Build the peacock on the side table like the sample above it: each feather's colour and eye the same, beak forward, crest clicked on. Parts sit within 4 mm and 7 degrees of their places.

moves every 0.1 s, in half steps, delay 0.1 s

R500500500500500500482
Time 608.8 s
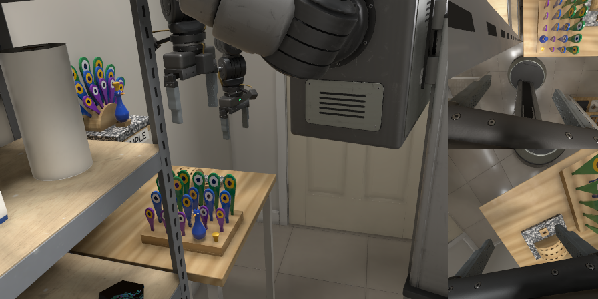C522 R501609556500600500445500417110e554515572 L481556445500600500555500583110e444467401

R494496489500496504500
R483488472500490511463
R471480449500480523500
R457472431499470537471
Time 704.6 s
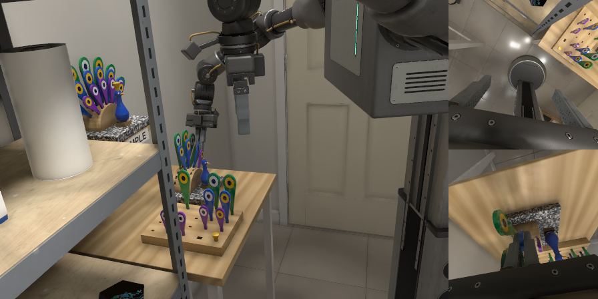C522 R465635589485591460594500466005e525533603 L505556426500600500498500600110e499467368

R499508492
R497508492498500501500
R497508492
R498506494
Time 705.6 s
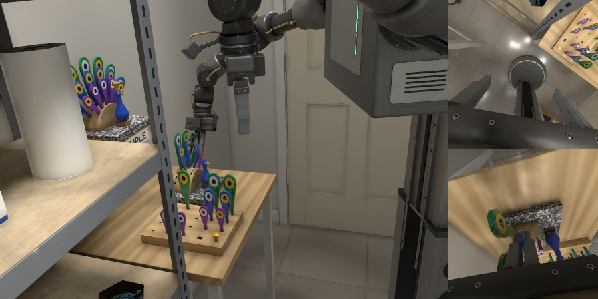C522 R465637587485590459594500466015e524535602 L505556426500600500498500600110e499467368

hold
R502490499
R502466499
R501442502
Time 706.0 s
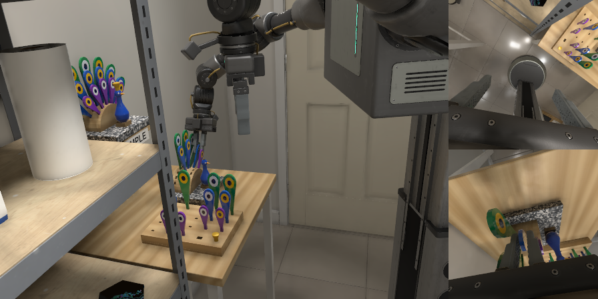C522 R465636587485590459594500466014e525533603 L505556426500600500498500600110e499467368

R504430500
R518436498500500500538
R549450495
R578466497
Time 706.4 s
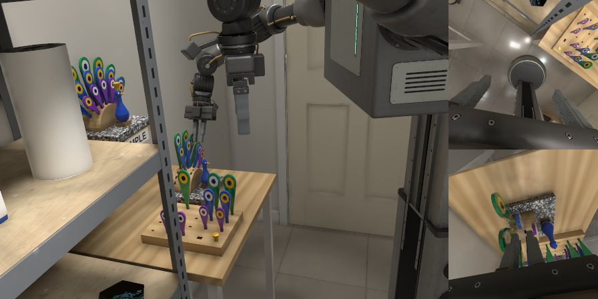C522 R467623587485590459594501466014e533525610 L505556426500600500498500600110e499467368

R589480499
R585490500
R567498503
R544502503
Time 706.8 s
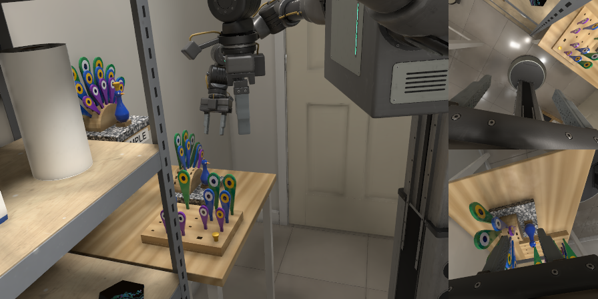C522 R484619587485590459594501466052e549521617 L505556426500600500498500600110e499467368

R519502499
hold
hold
hold
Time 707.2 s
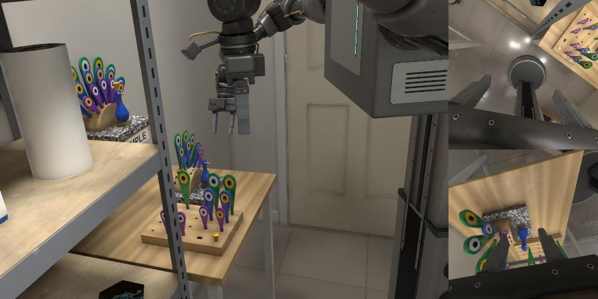C522 R488620587485590459594500466052e551521617 L505556426500600500498500600110e499467368

hold
hold
Re504510500
R500500500
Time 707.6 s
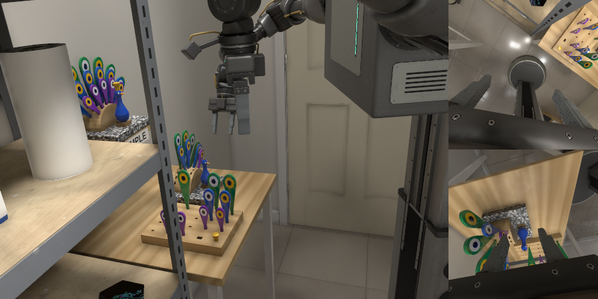C522 R488620587485590459594500466052e551521617 L505556426500600500498500600110e499467368

Re511518500
Re506520500
Re508522499
Re508518499
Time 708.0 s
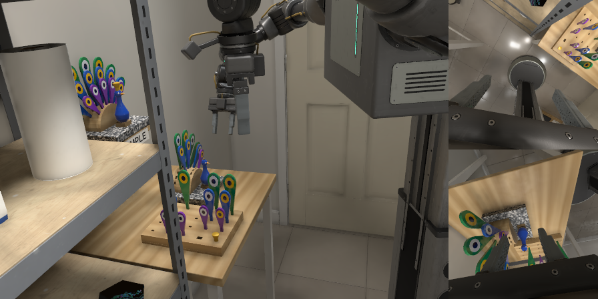C522 R488620587485590459594500466052e553525617 L505556426500600500498500600110e499467368

Re508520499
Re510522498
hold
Re508522497
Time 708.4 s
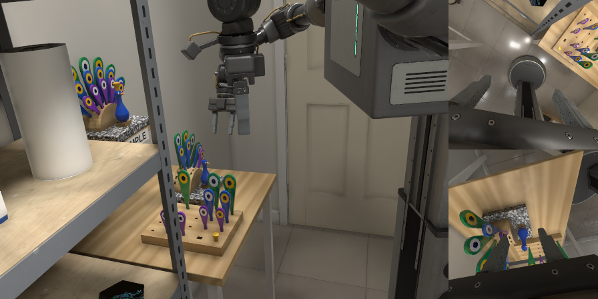C522 R488620587485590459594500466052e554529617 L505556426500600500498500600110e499467368

Re505526496
hold
hold
hold
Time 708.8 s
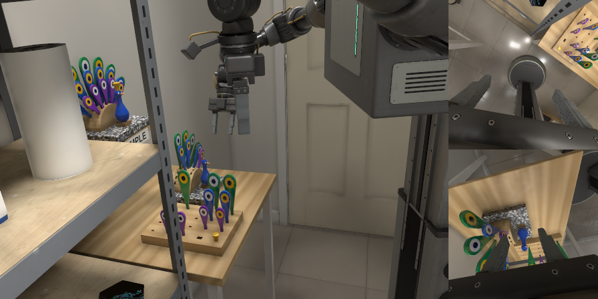C522 R488620587485590459594500466052e555532616 L505556426500600500498500600110e499467368

hold
B494500494
B484500483
B471501469
R512496504 B459502457
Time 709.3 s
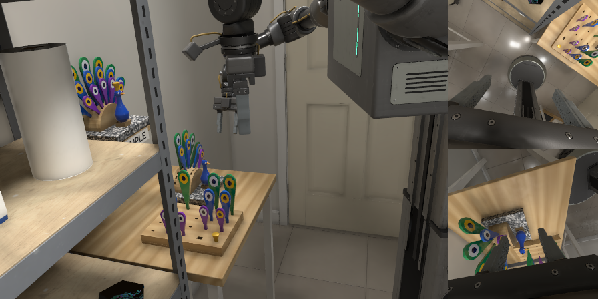C522 R499620591484590460592499461052e569532618 L507557430501600500503500600110e501467372

L515494505 B449502447
B442503440
R504496499 B436504433
B434504430
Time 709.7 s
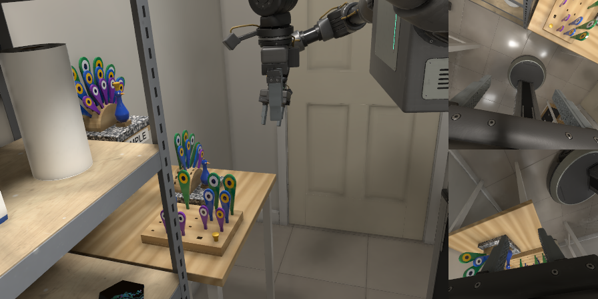C522 R549620605476590463584500446052e620532619 L529556445500600500521500598110e510467389

R499498498 B433504430
L501500497 B436504432
B441503437
B448503445
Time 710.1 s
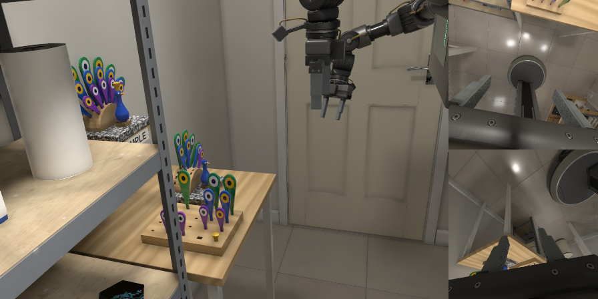C522 R605620609469590469572500430052e678532608 L554556455500600500540500592110e524467405

R495500498 B458502456
L489504498 B469501467
R489502500 B482501482
R489502500 B493500494
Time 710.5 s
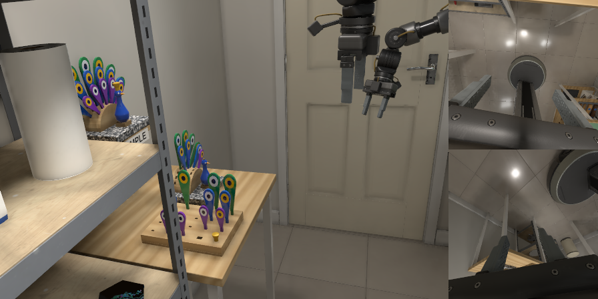C522 R634619606466590472564501423052e705532598 L567556458500600500549500587110e532467411

L492502501 B497500507
B496500518
B493500531
R500496496 L504498494 B490500543
